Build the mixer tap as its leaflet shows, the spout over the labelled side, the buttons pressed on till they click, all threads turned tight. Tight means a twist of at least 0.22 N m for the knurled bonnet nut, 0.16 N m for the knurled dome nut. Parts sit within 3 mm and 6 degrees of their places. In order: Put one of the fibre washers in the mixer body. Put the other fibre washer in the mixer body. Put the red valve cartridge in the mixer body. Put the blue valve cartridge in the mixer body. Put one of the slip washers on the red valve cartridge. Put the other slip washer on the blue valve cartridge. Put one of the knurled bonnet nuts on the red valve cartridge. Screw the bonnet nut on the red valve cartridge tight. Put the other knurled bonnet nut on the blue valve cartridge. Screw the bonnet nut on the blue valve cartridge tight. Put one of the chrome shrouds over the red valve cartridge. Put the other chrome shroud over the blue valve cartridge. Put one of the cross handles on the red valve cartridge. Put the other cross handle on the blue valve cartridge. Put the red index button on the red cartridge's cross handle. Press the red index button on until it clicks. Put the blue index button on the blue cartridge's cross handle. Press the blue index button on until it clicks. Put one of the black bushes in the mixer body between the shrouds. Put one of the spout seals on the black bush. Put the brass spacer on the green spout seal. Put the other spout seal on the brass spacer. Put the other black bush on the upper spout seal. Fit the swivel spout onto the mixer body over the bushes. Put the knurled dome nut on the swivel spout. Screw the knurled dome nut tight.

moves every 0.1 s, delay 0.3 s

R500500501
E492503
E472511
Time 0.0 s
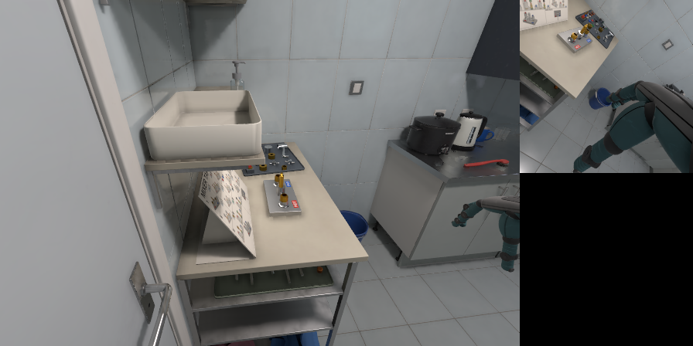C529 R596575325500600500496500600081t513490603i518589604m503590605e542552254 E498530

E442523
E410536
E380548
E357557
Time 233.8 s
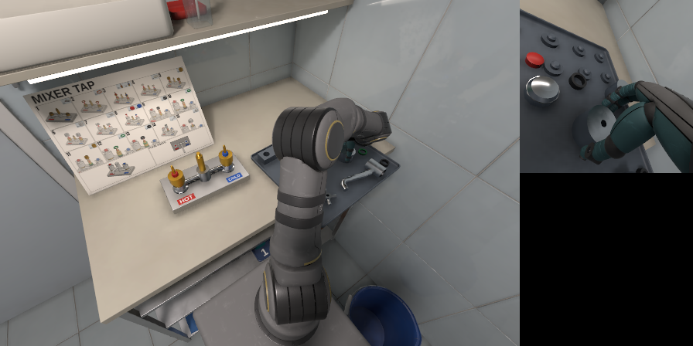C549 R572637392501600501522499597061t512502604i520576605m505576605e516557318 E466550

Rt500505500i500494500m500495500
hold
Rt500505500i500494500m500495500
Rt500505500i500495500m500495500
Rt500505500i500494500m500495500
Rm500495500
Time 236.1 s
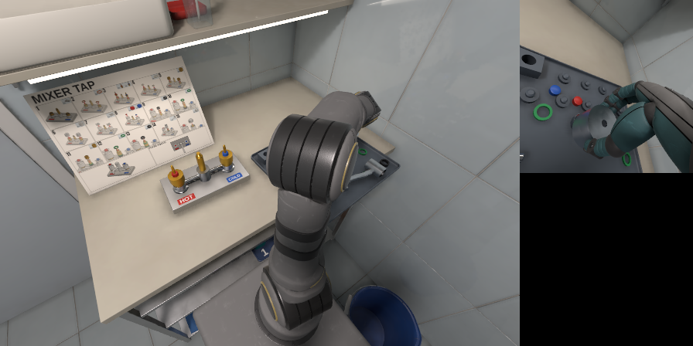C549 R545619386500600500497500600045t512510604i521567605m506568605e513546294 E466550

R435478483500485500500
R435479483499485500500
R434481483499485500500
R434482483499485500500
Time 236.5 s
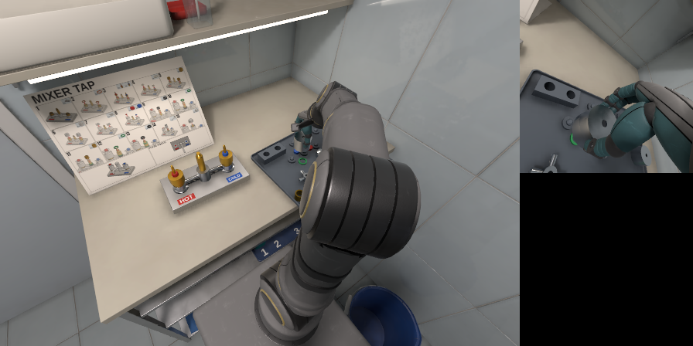C549 R524611380500600501480499598045t512510604i521567605m506568605e521545280 E466550

R434483483500485501500
R434484482500485501500
R434485482500484501500
R434486482499484500500
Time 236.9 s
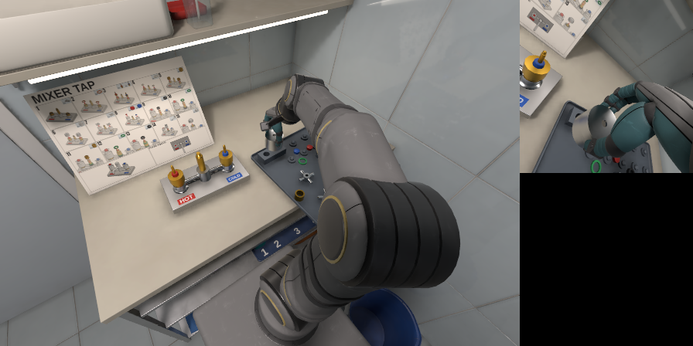C549 R502605375501600500464500593045t512510604i521567605m506568605e523546274 E466550

R433487483499484500500t502515498
R433489483499485500500
R432491482500485501500
R433494482500484501500
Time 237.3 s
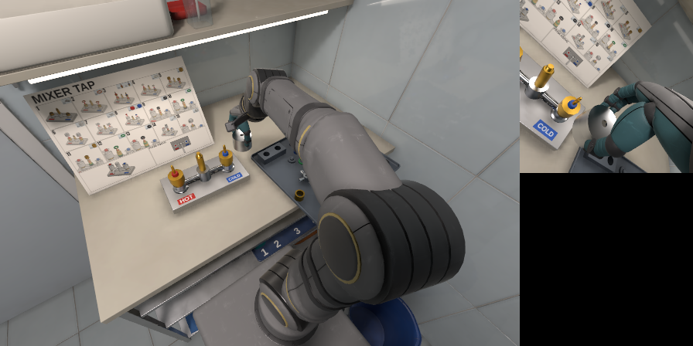C549 R481600369501600500448501585044t512510604i521567605m506568605e523545275 E466550

R433496482500483501500
R437500484500484500500
R443504485500485501500
R453510488500487501500
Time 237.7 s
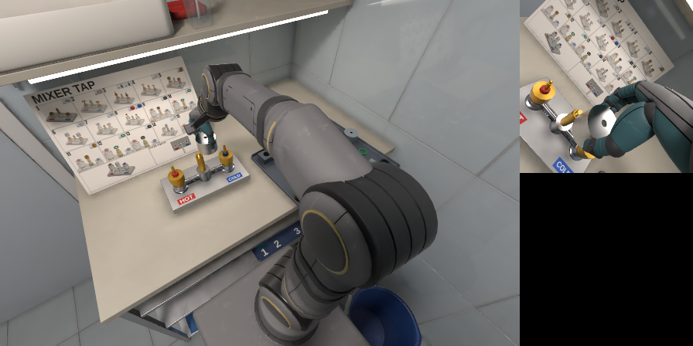C549 R458597363501600500433500575044t513510604i521567605m506568605e518545279 E466550

R465515491499488501500
R477518494500491500500
R488518497
R495514499
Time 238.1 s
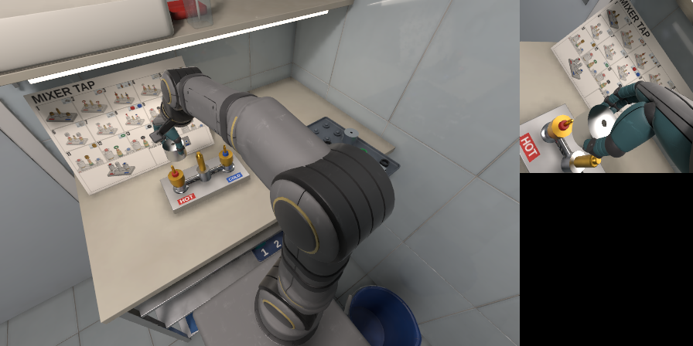C549 R441600358500600500422500563044t513510604i521567605m506568605e512545283 E466550

R499508500
hold
Rt500514498
R501500501
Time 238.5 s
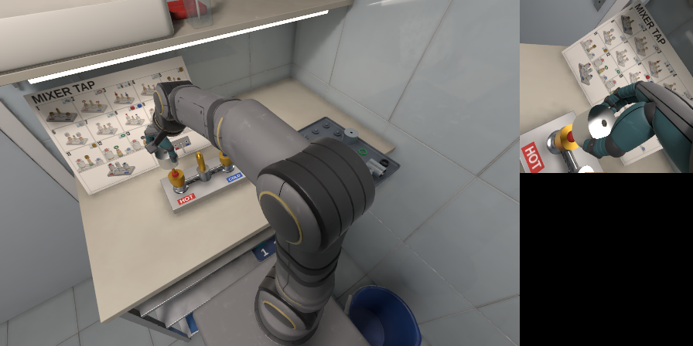C549 R438605357501600500419500559044t513510604i521567605m506568605e510545285 E466550

hold
hold
R501502501
R502506502
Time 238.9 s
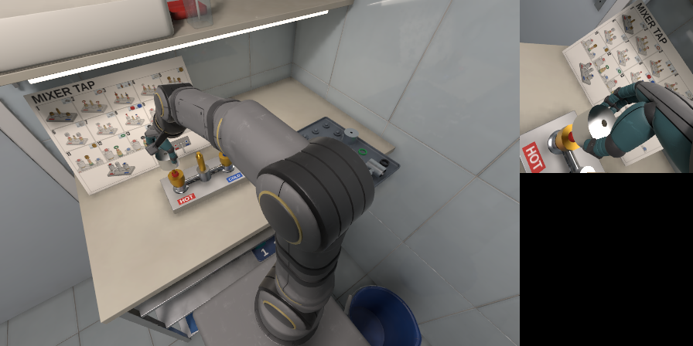C549 R438605357500600500419500559045t513510604i521567605m506568605e510545285 E466550

R502513502
R501518501
R500522501
R500522501
R500520501
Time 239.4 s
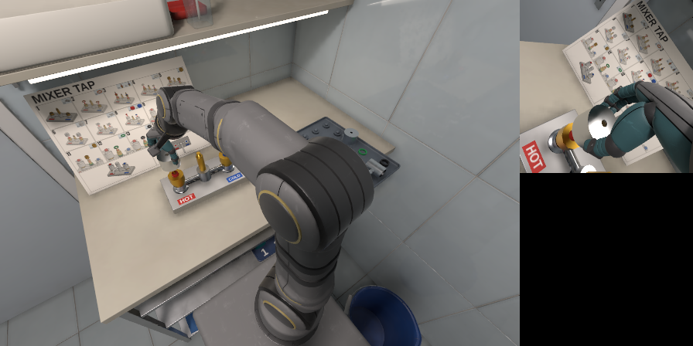C549 R439608358500600500420500559045t513510604i521567605m506568605e510545285 E466550

R501515500
R501509500
hold
R500501501
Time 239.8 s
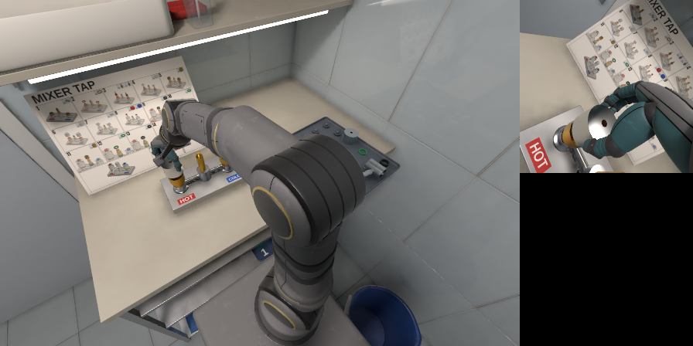C549 R439615358500600500420500559045t513510604i521567605m506568605e508545286 E466550

hold
hold
hold
hold
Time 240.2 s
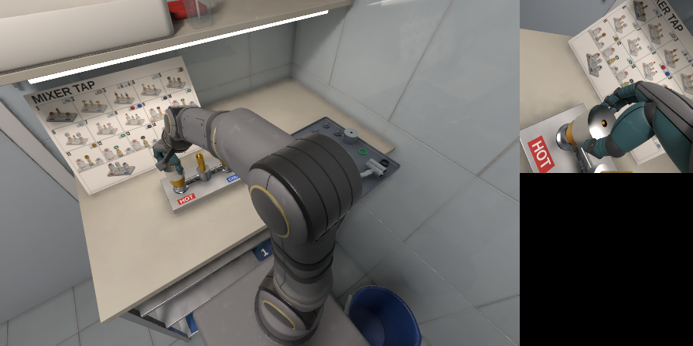C549 R439617358500600500420500559045t513510604i521567605m506568605e508545287 E466550

R500500500
R500501500
R500502500
R500502500
R500503500
R500503500
R500504501
R500505501
